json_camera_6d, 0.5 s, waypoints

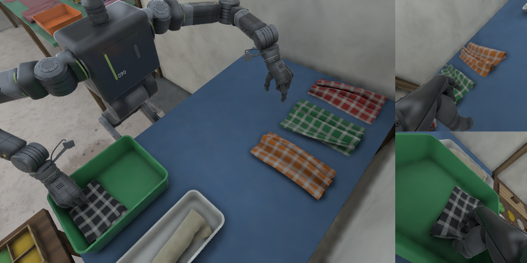R -413 234 785, 2 53 85, 72 58 -38, 19, tips 15 23 124, 15 71 125, 7 44 74, -10 40 65, -22 39 59. L 313 -153 883, 12 61 79, -54 -62 56, 47, tips 15 -4 124, 15 -89 125, 6 -43 74, -10 -40 66, -21 -39 60. Base. Camera 740, -12 -61 -79
{"right": {"position": [-0.413, 0.234, 0.785], "rotation": [0.698, -0.612, 0.372, 0.716, 0.584, -0.382], "gripper": 0.019, "thumb": [0.015, 0.023, 0.124], "index": [0.015, 0.071, 0.125], "middle": [0.007, 0.044, 0.074], "ring": [-0.010, 0.040, 0.065], "little": [-0.022, 0.039, 0.059]}, "left": {"position": [0.313, -0.153, 0.883], "rotation": [-0.831, 0.493, -0.259, -0.545, -0.623, 0.562], "gripper": 0.047, "thumb": [0.015, -0.004, 0.124], "index": [0.015, -0.089, 0.125], "middle": [0.006, -0.043, 0.074], "ring": [-0.010, -0.040, 0.066], "little": [-0.021, -0.039, 0.060]}, "base": [0.000, 0.000, 0.000]}

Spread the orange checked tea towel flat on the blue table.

{"right": {"position": [-0.409, 0.234, 0.780], "rotation": [0.698, -0.612, 0.372, 0.716, 0.584, -0.382], "gripper": 0.019, "thumb": [0.016, 0.022, 0.125], "index": [0.015, 0.071, 0.125], "middle": [0.007, 0.044, 0.074], "ring": [-0.010, 0.039, 0.065], "little": [-0.021, 0.039, 0.060]}, "left": {"position": [0.313, -0.153, 0.883], "rotation": [-0.831, 0.493, -0.258, -0.545, -0.623, 0.562], "gripper": 0.047, "thumb": [0.015, -0.005, 0.124], "index": [0.015, -0.090, 0.125], "middle": [0.006, -0.043, 0.074], "ring": [-0.010, -0.041, 0.066], "little": [-0.021, -0.039, 0.060]}, "base": [0.000, 0.000, 0.000]}
